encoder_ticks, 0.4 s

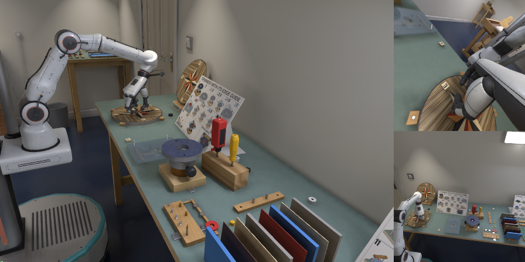R joints -5 25 85 -52 123 122, 554 -13 873, 10 2 -99, -93 -35 -10, 16, tips 24 41 154, 24 94 156, 9 62 105, -14 57 93, -31 55 84. Torso joints 360. Base. Camera 141 -1448 1434, 44 80 -41, 89 -46 4
1993,2337,3016,1454,3452,3441,16,24,41,154,24,94,156,9,62,105,-14,57,93,-31,55,84,360,0,0,2048

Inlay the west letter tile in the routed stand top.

2087,2309,3074,1404,3465,3435,15,24,41,154,24,94,156,9,62,105,-14,57,94,-30,55,84,360,0,0,2048
